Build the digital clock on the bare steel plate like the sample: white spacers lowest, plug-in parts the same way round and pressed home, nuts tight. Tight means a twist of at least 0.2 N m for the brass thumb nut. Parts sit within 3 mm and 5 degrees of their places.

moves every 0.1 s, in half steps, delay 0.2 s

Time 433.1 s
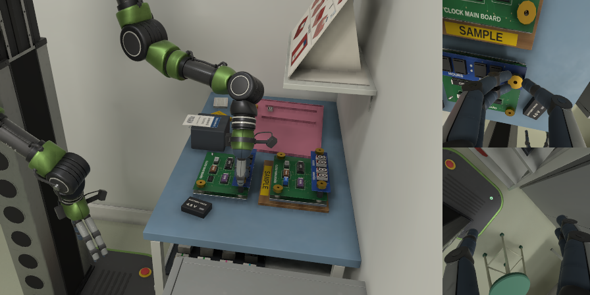C531 R415697452523596483560472425126t500425646i512574647m488574647e350580459 L514659478503600509471509405016t500517645i512484646m488485646e449585537

L497498503499640501500t500490496i500509497
L497498503500640500500m500507497
L497498503501642501500i500508497
L499496504501642501500
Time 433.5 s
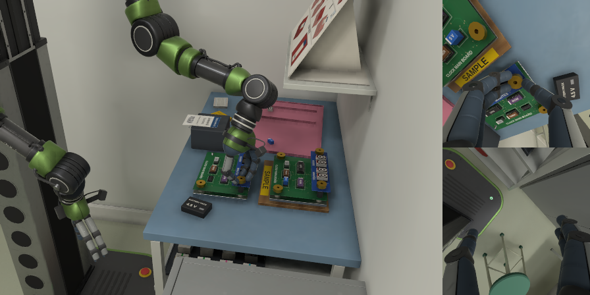C531 R415697453523596483560472425126t500425646i512574647m488574647e350580459 L513659478509600502407509465015t500517645i512485647m488485646e457579531

L499496504501642501500
L499496504501640501500
L500496503501640499500
L500498503501638499500
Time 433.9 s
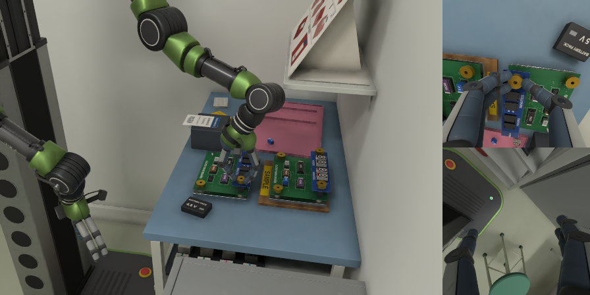C531 R415697452523596483560472425126t500425646i512574647m488574647e350580459 L513659478507600495411509545015t500517645i512485647m488485646e461574524

L500498503501628499500
L500496503501610499500
L499496501501574499500
hold
